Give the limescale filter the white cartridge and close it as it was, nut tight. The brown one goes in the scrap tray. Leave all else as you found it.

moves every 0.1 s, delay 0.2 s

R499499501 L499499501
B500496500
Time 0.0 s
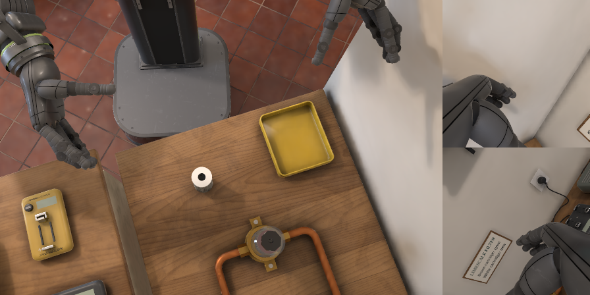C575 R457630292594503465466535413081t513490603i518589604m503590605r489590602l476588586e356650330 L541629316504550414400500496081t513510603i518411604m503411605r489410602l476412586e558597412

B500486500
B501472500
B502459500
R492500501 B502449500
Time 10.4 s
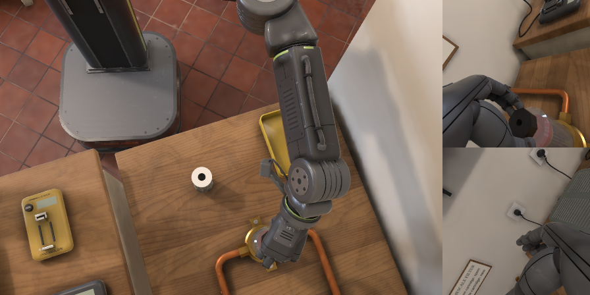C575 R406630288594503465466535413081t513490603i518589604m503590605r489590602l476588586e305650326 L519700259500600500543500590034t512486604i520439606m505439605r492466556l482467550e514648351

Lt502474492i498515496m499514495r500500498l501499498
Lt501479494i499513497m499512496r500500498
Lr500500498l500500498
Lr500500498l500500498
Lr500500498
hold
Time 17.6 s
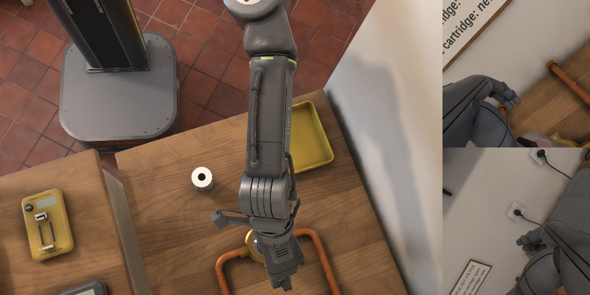C575 R406629288594503465466535413081t513490603i518589604m503590605r489590602l476588586e306650326 L519699250500600500465500594066t517504604i520426605m505426605r492466555l482467550e509641347

L519499505t493490500
L518499511t489491500e505499504
L515500516t486497500
L509500520t484504501
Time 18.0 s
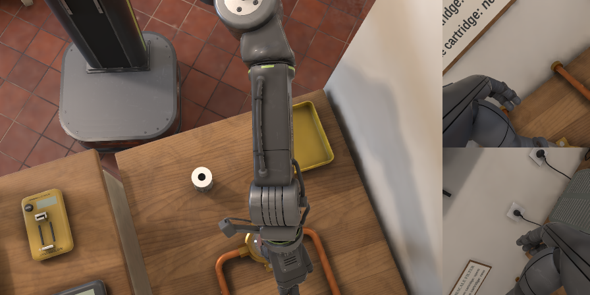C575 R406630288594503465466535413081t513490603i518589604m503590605r489590602l476588586e305650326 L522699248500600500465500594051t525490604i520426605m505426605r492466555l482467550e507643344

L501501521t485512501
L493501518t489518501
L486501513t496521500
L483499506t502517499
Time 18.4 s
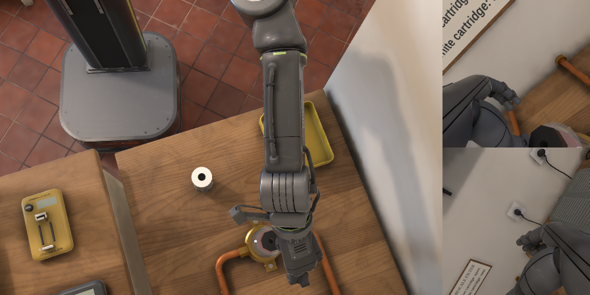C575 R407630288594503465466535413081t513490603i518589604m503590605r489590602l476588586e306650326 L526699253500600500465500594043t506482603i520426605m505426605r492466555l482467550e511641349

L487499503t505510499
Lt507504500
Lt506497501
Lt504493502
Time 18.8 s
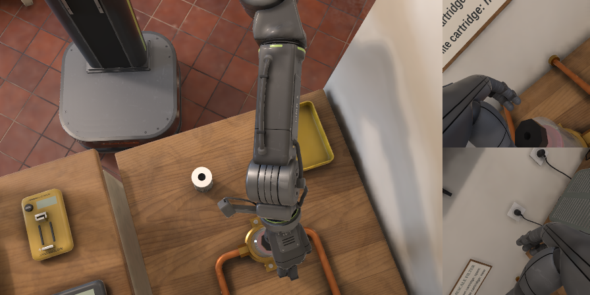C575 R406630288594503465466535413081t513490603i518589604m503590605r489590602l476588586e306650326 L521699255500600500465500594063t507502603i520426605m505426605r492466555l482467550e513640351

Lt504492501
Lt504492501
L496499497t504492501
L491499493t504492501
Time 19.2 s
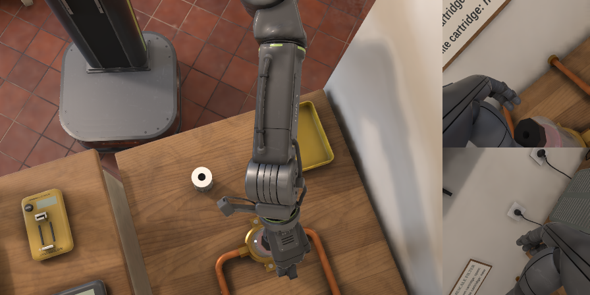C575 R407629288594503465466535413081t513490603i518589604m503590605r489590602l476588586e306650326 L521699255500600500465500594061t511500604i520426605m505426605r492466555l482467550e513640351

L490499488t504491501
L492499485t504489501
L498499484t503487500
L504499485t500485500
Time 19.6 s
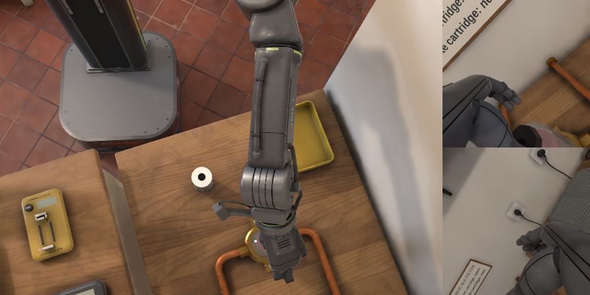C575 R406629288594503465466535413081t513490603i518589604m503590605r489590602l476588586e306650326 L519699253500600500465500594063t514501604i520426605m505426605r492466555l482467550e512640350

L510499489t498486500
L516499494t495490500
L518499501t493494500
L517499508t492499500
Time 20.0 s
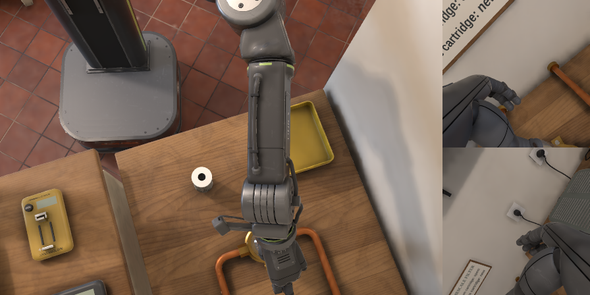C575 R406630288594503465466535413081t513490603i518589604m503590605r489590602l476588586e306650326 L520699248500600500465500594050t519489604i520426605m505426605r492466555l482467550e508642345

L514500513t491504500
L509500517t492509500e510495512
L502500518t493513500e511495514
L495500518t496516500e510493514
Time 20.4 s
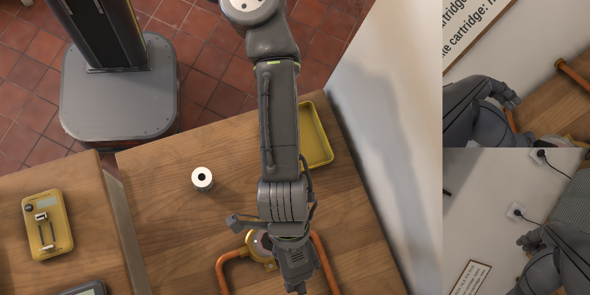C575 R406630288594503465466535413081t513490603i518589604m503590605r489590602l476588586e306650326 L525698249500600500465500594041t513480604i520426605m505426605r492466555l482467550e509642345

L488500514t500518500e507495510
L482499509t504517500
L481499503t507513500
L481498496t509507500
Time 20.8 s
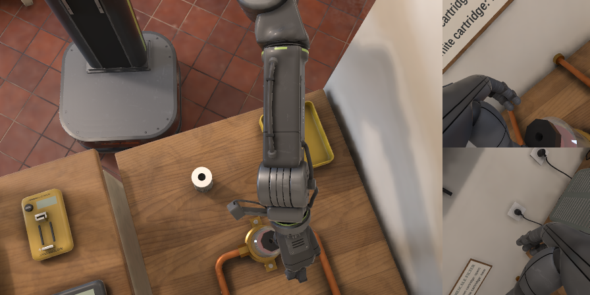C575 R407630288594503465466535413081t513490603i518589604m503590605r489590602l476588586e306650326 L524699254500600500465500594055t504494603i520426605m505426605r492466555l482467550e512640350

L485498490t509501501
L491499486t506498501
L498499485t504495501
L504500487t501494501
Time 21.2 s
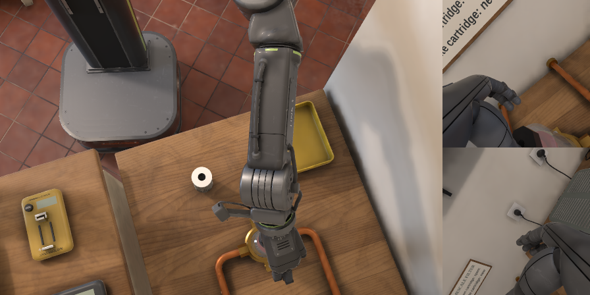C575 R406630288594503465466535413081t513490603i518589604m503590605r489590602l476588586e305650326 L519698253500600500465500594065t513504604i520426605m505426605r492466555l482467550e512639350

L510499490t499491501
L515499495t496490500
L518499501t494488500
L518500507t492490500
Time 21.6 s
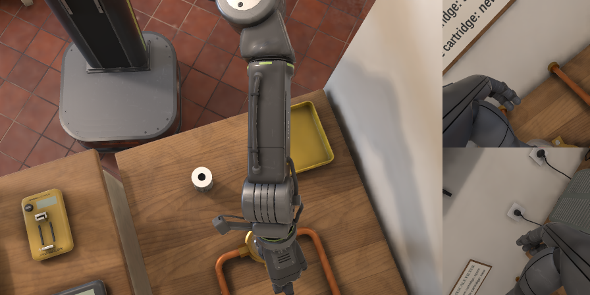C575 R406630288594503465466535413081t513490603i518589604m503590605r489590602l476588586e306650326 L520698248500600500465500594064t521503604i520426605m505426605r492466555l482467550e508641345

L516500513t489493501
L512500518t486499501
L505500521t485507501
L497501521t483514500
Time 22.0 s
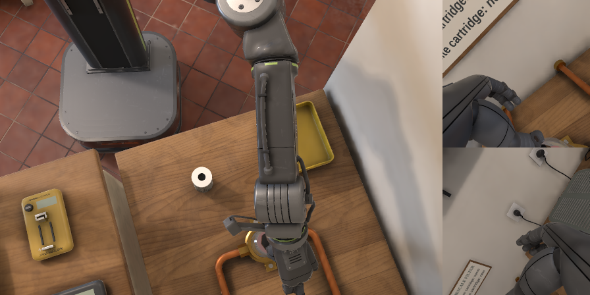C575 R406630288594503465466535413081t513490603i518589604m503590605r489590602l476588586e305650326 L524698249500600500464500593044t523483604i520426605m505426605r492466555l482467550e508642345

L489502516t487520500
L483501510t495522499
L481499502t501516499e498496498
L482499496t504509499e494497492
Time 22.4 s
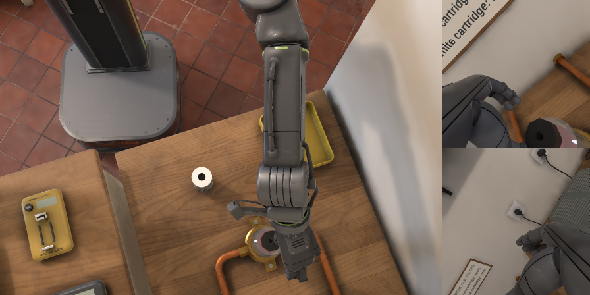C575 R407629288594503465466535413081t513490603i518589604m503590605r489590602l476588586e306650326 L524698255500600500465500594052t503491604i520426605m505426605r492466555l482467550e513641351

L486499491t508500501e490498487
L492500487t509495502
L498499486t507492502
L505499486t503490501
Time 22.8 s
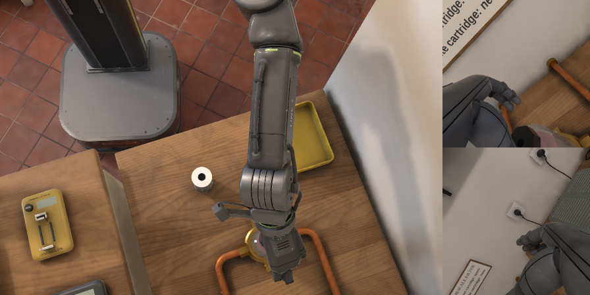C575 R406630288594503465466535413081t513490603i518589604m503590605r489590602l476588586e306650326 L519698253500600500465500594065t509504603i520426605m505426605r492466555l482467550e512640350

L511500489t500490501
L516500494t497490500
L518500502t494493500
L518500509t491497500
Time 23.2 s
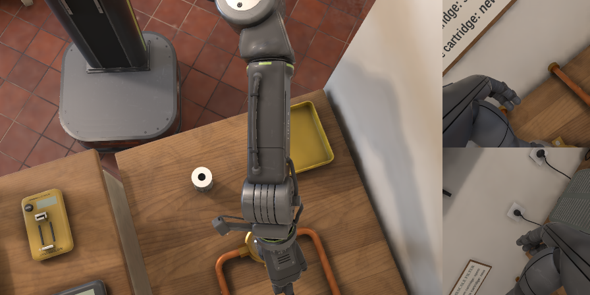C575 R406630288594503465466535413081t513490603i518589604m503590605r489590602l476588586e306650326 L520698248500600500465500594057t520496605i520426605m505426605r492466555l482467550e508641345

L514500514t490503500
L509500518t491508500
L501500519t495512500
L493499517t499514500
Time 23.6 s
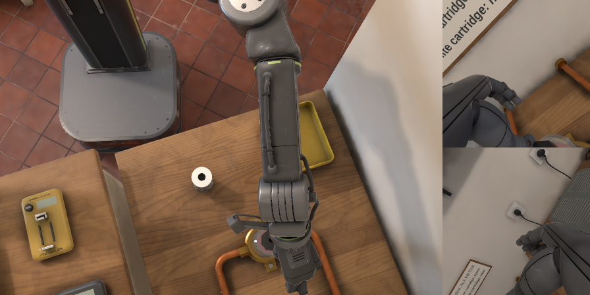C575 R407630288594503465466535413081t513490603i518589604m503590605r489590602l476588586e306650326 L525698249500600500465500594044t511483604i520426605m505426605r492466555l482467550e509642345

L487499513t502511500
L483499508t505504500m500501500
L484499507t506500501i500504500m500505500e502494504
L487499509t506499501
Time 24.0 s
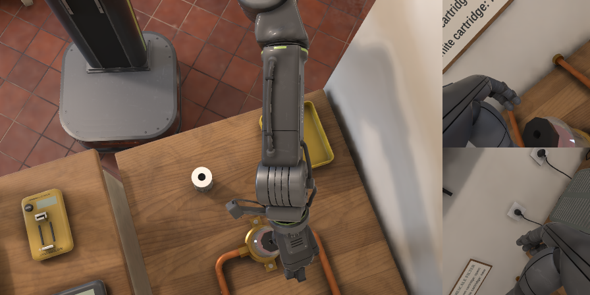C575 R407629288594503465466535413081t513490603i518589604m503590605r489590602l476588586e306650326 L524698255500600500465500594060t506499604i520426605m505426605r492466555l482467550e513641351

L491498512t504498501i500505500m500505500
L493498514t502495501i500501500m500501500
L495498512t501484500i500506500m500506499r500500499l500500499
Lt500499500i500502500m500501500r500500501l501500500
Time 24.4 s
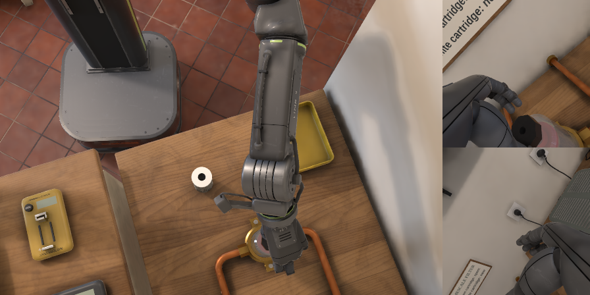C575 R406630288594503465466535413081t513490603i518589604m503590605r489590602l476588586e306650326 L520698257500600500465500594054t512498605i520431605m505432605r492466555l482467550e514639353

Lt500499499r500500501
Lt500498499i500501500m501500500
Lt501483498i500507499m500507499r500500498l500500499
Lt500498500i500499500m500499500r499500500l499500500
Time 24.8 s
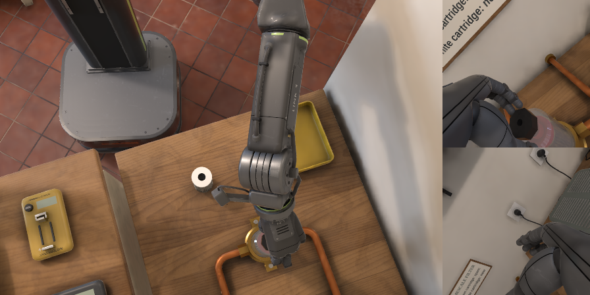C575 R406630288594503465466535413081t513490603i518589604m503590605r489590602l476588586e306650326 L519698259500600500465500594046t512492605i520433605m505433605r492466556l483467550e516639355

Lt500499500i500502500m500501500r500500501
L499500501i500504500m500504500r500500501l500500501
L500501501t500501500i500505500m500504500
Li500505500m500504500
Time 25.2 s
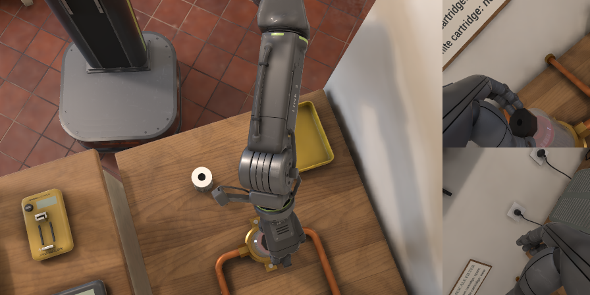C575 R406630288594503465466535413081t513490603i518589604m503590605r489590602l476588586e306650326 L519698259500600500465500594037t513485604i520436605m505436605r492466556l482467550e516639355

Lt500497500i500501500m500501500
L499500502t500492499i500503499m500502499r500500498l500500498
Lt501490499i499503499m500503499l501500498
Lt501490499i499505499m500504499r500500497l501500498
Ll501499498
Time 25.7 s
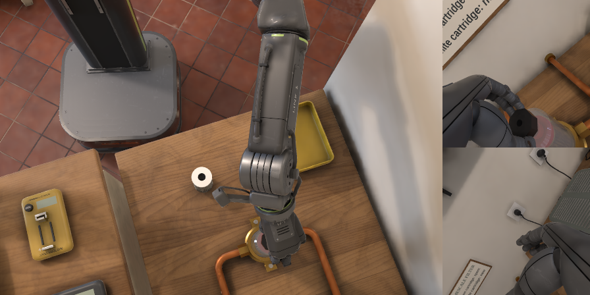C575 R406630288594503465466535413081t513490603i518589604m503590605r489590602l476588586e306650326 L519699259500600500465500594032t513484604i520440605m505439605r492466555l482467550e516639355

L499493501t500490498i499507499m500506499r500500498
L498484501r500500498l500500498
L486481502500502500500r500500498l500500498
L467487504500504500500t501489498r500500498
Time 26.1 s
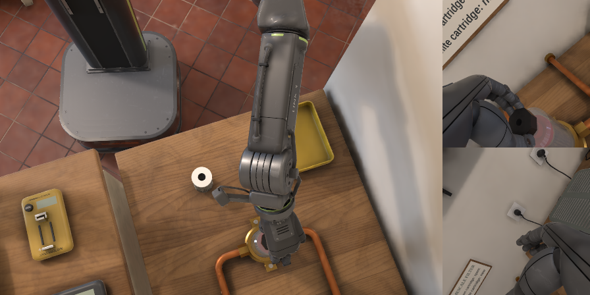C575 R406630288594503465466535413081t513490603i518589604m503590605r489590602l476588586e306650326 L519698259500600500465500594031t513483604i520440605m505439605r492466552l483467547e516639355

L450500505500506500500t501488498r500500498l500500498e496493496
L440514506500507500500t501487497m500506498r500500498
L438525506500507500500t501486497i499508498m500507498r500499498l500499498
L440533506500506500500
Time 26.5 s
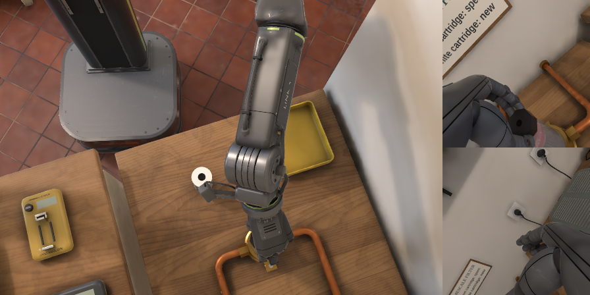C575 R407630288594503465466535413081t513490603i518589604m503590605r489590602l476588586e306650326 L511695260500600500468500595030t513483604i520441605m505440605r492466550l482467545e516637356

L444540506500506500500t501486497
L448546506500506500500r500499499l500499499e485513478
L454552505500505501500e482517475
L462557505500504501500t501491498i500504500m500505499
